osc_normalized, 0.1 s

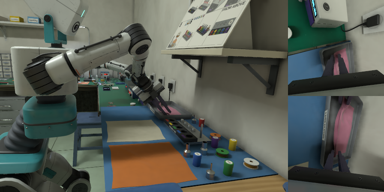R 591 -17 31, 64 -8 -77, 76 -9 64, 16. L 614 177 30, 64 -8 -77, 76 -10 64, 16. Base. Camera 132 -877 326, 35 91 -21, 94 -34 4

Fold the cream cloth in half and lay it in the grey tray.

[-0.011, 0.003, 0.007, 0.004, 0.013, 0.001, 0.74, -0.007, -0.004, 0.006, 0.000, 0.000, 0.000, 0.75, 0.000, 0.000, 0.000]
